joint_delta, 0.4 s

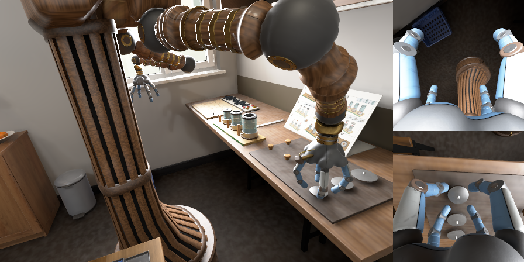R joints 90 87 -126 107 75 -57 -11, 446 -591 45, 0 1 -100, 83 56 0, 72, tips 0 -46 179, 45 0 179, 0 46 179, -46 0 179. L joints 8 68 92 121 -69 -99 56, 267 686 210, 0 0 -100, 100 7 0, 195, tips 0 110 179, 110 0 179, 0 -110 179, -110 0 179. Torso joints 392. Base. Camera -200 -908 570, 45 80 -39, 84 -52 -12

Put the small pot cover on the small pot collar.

R497486492487487506501492t500505500i495500500m500494500r506500500 B500500500
